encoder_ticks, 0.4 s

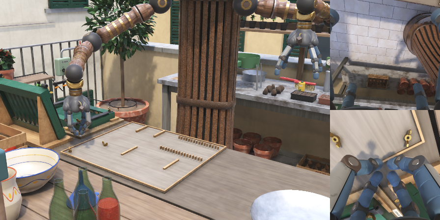R joints 55 62 -94 78 63 -82 114, 718 -400 92, -1 -1 -100, 3 -100 1, 19, tips 0 -19 179, 19 0 179, 0 19 179, -19 0 179. L joints 105 82 -83 130 88 -101 154, 395 550 404, 0 0 -100, 63 -77 0, 195, tips 0 110 179, 110 0 179, 0 -110 179, -110 0 179. Torso joints 554. Base. Camera 2086 582 728, -89 -35 -31, -37 93 1
2677,2755,978,2936,2764,1118,3350,19,0,-19,179,19,0,179,0,19,179,-19,0,179,3241,2976,1106,3530,3049,899,3800,195,0,110,179,110,0,179,0,-110,179,-110,0,179,554,0,0,2048

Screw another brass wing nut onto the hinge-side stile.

2612,2752,1012,2784,2782,1168,3267,19,0,-19,179,19,0,179,0,20,179,-20,0,179,3243,2976,1107,3532,3050,899,3800,195,0,110,179,110,0,179,0,-110,179,-110,0,179,554,0,0,2048
